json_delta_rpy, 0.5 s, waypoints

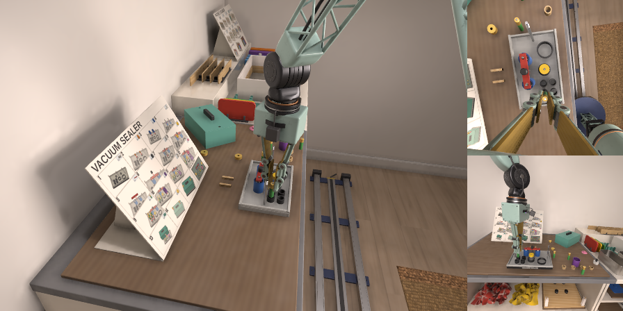R 424 -521 102, 0 1 -100, -97 24 0, 13. Base. Camera 387 225 674, 17 -82 -55, -97 -22 2

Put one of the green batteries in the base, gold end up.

{"arm": {"position": {"x": 0.0, "y": 0.0, "z": -5.0}, "rotation": {"roll": -0.1, "pitch": 0.0, "yaw": 0.0}, "grip": 0.06}}
